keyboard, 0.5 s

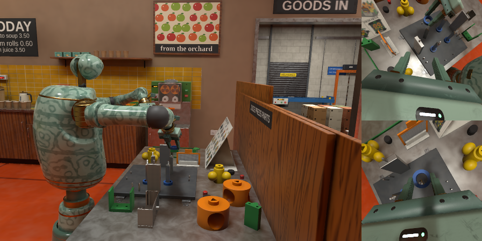R -30 372 1350, 22 84 50, 93 -2 -38, 42. L -161 271 1529, 42 75 -51, -77 0 -64, 58. Base. Camera 1418, 0 17 99, 100 -2 0

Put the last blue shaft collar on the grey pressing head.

R> a8 f3 s4 q1 x10
